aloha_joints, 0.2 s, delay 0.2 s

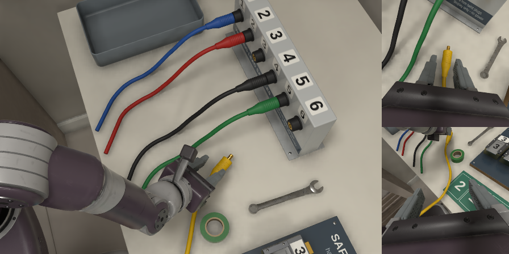R joints 9 1 50 131 107 53 1, 309 -55 939, 34 72 -61, 89 -45 -4, 94. L joints -13 2 81 79 66 -38 157, 469 224 860, 60 44 -67, 59 -81 0, 37. Torso joints 690. Camera 417 -37 1690, 3 40 -91, 98 -19 -5
[-0.223, 0.027, 1.421, 1.379, 1.149, -0.662, 2.745, 0.39, 0.152, 0.012, 0.867, 2.285, 1.872, 0.922, 0.022, 1.00, 0.690]

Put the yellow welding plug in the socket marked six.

[-0.179, 0.166, 1.479, 1.195, 1.037, -0.673, 2.839, 0.39, 0.152, 0.012, 0.867, 2.285, 1.872, 0.922, 0.021, 1.00, 0.690]
